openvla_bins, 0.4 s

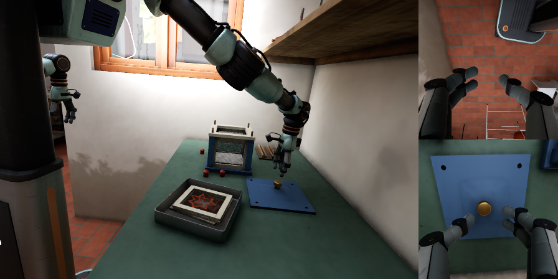R 275 114 843, -13 93 34, 6 -33 94, 42, tips 0 -30 145, 12 29 147, -12 30 147. L -622 -80 932, -9 95 31, -16 29 -94, 32, tips 0 25 145, 12 -24 147, -12 -24 147. Base. Camera 437, 7 -96 -28

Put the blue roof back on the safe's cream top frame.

128 143 128 119 133 120 85 128 128 128 128 128 128 128 128 128 128 128 128 128 128 128 65 128 128 128 128 128 128 128 128 128 128 128 128
